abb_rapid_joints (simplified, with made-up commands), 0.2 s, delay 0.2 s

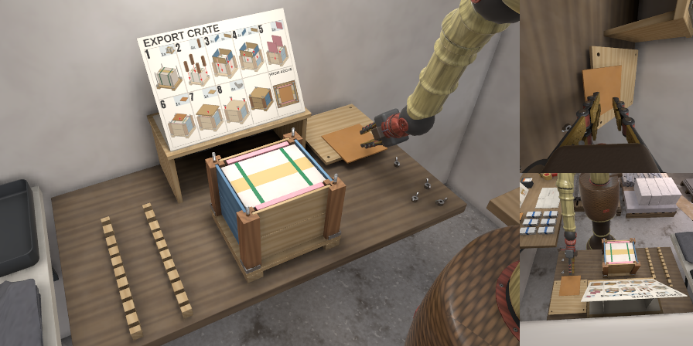R joints 39 45 49 64 -23 -25 -87, 652 -443 127, 64 -31 -71, 69 -17 70, 25. Torso joints 406. Base. Camera 86 478 917, 57 -48 -67, -67 -75 -3
MoveAbsJ [39.0,45.1,49.2,64.5,-22.8,-25.2,-87.2], v10, fine, tool0;
g_MoveTo 25.1;
Set_torso [406.5];
Set_base [0.0,0.0,0.0];

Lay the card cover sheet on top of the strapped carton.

MoveAbsJ [46.0,52.2,54.1,60.3,-29.8,-50.0,-86.8], v150, fine, tool0;
Set_base [0.1,0.0,0.0];
